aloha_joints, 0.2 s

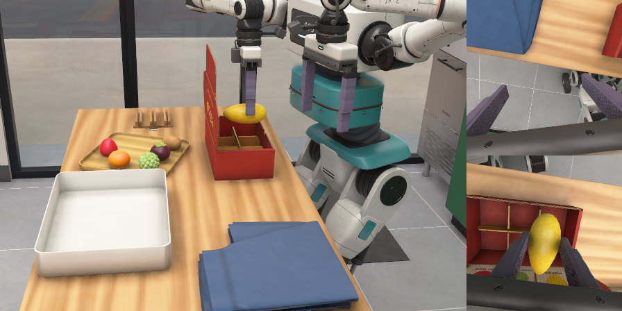R joints 102 10 -87 103 -79 86 -66, 359 55 165, 3 12 -99, 34 93 12, 54. L joints -4 117 22 116 122 -92 33, 339 365 249, 0 0 -100, 0 -100 0, 128. Torso joints 314. Base. Camera 1058 1345 691, -41 -81 -41, -90 44 3
[-0.065, 2.050, 0.376, 2.027, 2.128, -1.606, 0.576, 1.00, 1.781, 0.174, -1.510, 1.800, -1.383, 1.500, -1.155, 0.42, 0.314, 0.000, 0.000, 0.000]

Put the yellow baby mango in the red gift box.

[-0.065, 2.051, 0.377, 2.027, 2.129, -1.606, 0.576, 1.00, 1.734, 0.074, -1.555, 1.692, -1.449, 1.455, -1.189, 0.40, 0.314, 0.000, 0.000, 0.000]
